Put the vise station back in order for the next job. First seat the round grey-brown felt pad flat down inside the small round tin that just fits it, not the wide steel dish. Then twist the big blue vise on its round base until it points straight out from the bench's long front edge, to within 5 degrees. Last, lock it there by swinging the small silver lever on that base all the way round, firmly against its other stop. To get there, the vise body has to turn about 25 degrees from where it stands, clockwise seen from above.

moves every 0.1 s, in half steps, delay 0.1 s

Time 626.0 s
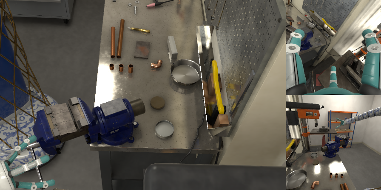C554 R440734359586507551551496414142t500418647i571541647m429541647e337702368

R499498504
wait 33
R502498506
R506498506
R509498509499498503500
R513498513499496504500
R518498515499496504500e520504502
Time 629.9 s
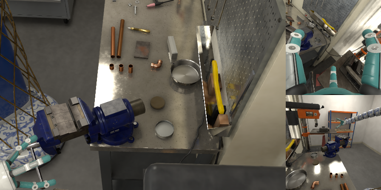C554 R441734360585507551552496414142t500418647i571541647m429541647e338702368

R521500518499496504500e522510503
R526500521497496505500e525512506
R527502525498494507500e528504508
R532504527499494509500e535506505
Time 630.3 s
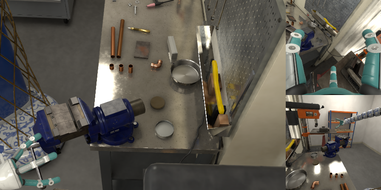C554 R444734362584510554554497416142t500418647i571541647m429541647e341702369

R535504530499492509500e540504506
R540504531499492511500e545506508
R543504534497492511500e546504512
R546504535497492511500e549502513
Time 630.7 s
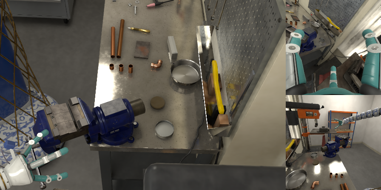C554 R450735367581515557558500419142t500418647i571541647m429541647e347702370

R547506539497492511500e551502515
R549506540498492513500e556502515
R550508542497494516500e554504518
R552506544495494516500e558504521
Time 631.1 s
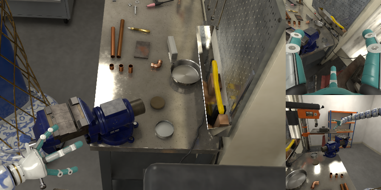C554 R458737372576521561562504421142t500418647i571541647m429541647e356702372

R556506547493494517500e561502524
R558508548493494517500e564502527
R559510552493494517500e566502528
R559510552493494517500e568502532
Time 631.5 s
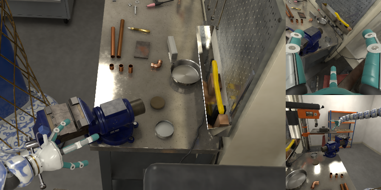C554 R467739379571531563564507424142t500418647i571541647m429541647e365702377

R560510554494496519500e568502534
R559512556494496519500e568504539
R561512558492498520500e570502540
R561508558490498520500e570500546
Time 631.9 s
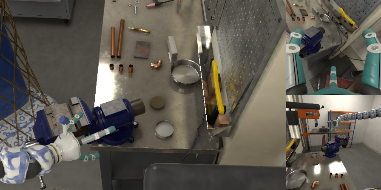C554 R476741387566540564565512425142t500418647i571541647m429541647e376703382

R561508558490500520500e569500549
R560508560490502520500e568502551
R562506559489504518500e566502554
R561504562489504518500e565500556
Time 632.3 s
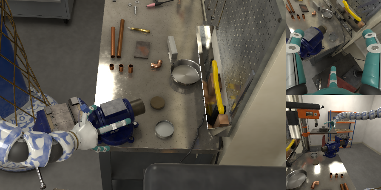C554 R486743396560551561564515425142t500418647i571541647m429541647e388703390

R561504562487506517500e566500558
R558502561487506517500e561498562
R558500561487508517500e562500566
R557500563486510515500
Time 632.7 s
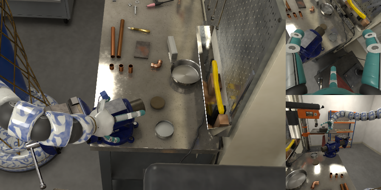C554 R496744405556561556560516422142t500418647i571541647m429541647e398703400

R558496565486510515500
R555494564487512513500
R551492565487512513500
R551488565487514511500
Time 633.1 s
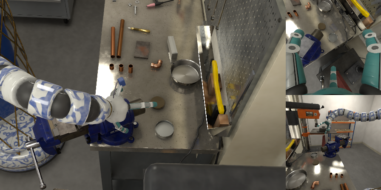C554 R505744415554569548554515417142t500418647i571541647m429541647e408703411

R549482566486514509500
R547480566485516507500e546506582
R546478569487516504500e544508580
R544474570487516504500e542504581
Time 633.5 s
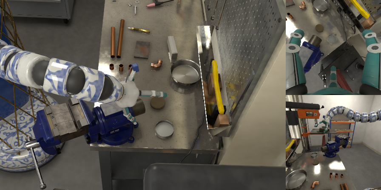C554 R513742425553575539547512412142t500418647i571541647m429541647e416703423

R542472570488518502500
R537470568488518502500
R535468566489518499500
R531468568489518499500
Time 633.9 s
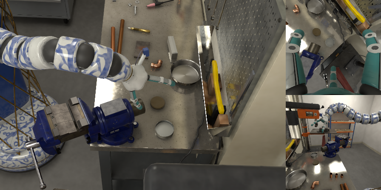C554 R520738435555578528538507408142t500418647i571541647m429541647e422703436

R530466566491518497500
R527462567492516496500
R524462566492516496500
R521458565494516494500
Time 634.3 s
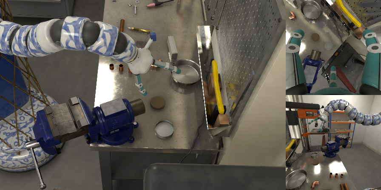C554 R525733445558579519529502404142t500418647i571541647m429541647e426704449

R519456563494516494500
R515458563496516493500e511500559
R512460561496514493500e508500554
R509460558496514493500e505500553
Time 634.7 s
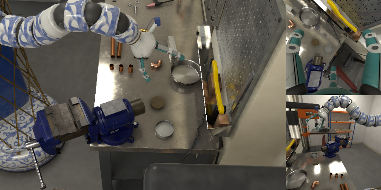C554 R529726455562577511520498402142t500418647i571541647m429541647e428703461

R508458556497514491500e506500555
R506462555497512492500e505502553
R504466551497512492500e504502549
R503468547497510492500e501502542
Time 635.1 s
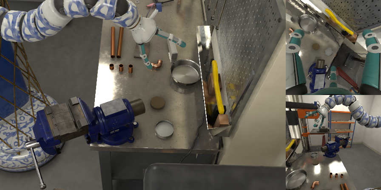C554 R530719464567574505512495401142t500418647i571541647m429541647e429703470

R502472544499510492500e499506530
R501478542500510494500e497508522
R501480540500508494500e498506520
R501480534500508494500e500502519
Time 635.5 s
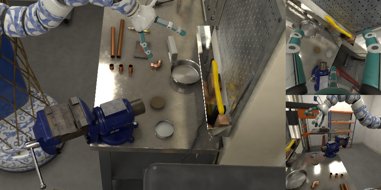C554 R530713471570571501506495400142t500418647i571541647m429541647e429703478

R500480532500506494500e498502520
R498480526e497500518
R497480524501504496500e499498517
R496482520501504496500e501498515
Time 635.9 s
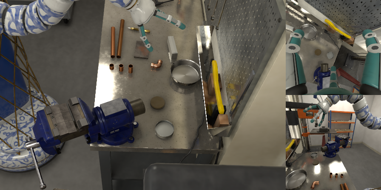C554 R530710475572569498503495400142t500418647i571541647m429541647e429703482

R497486516
R497490509
hold
hold
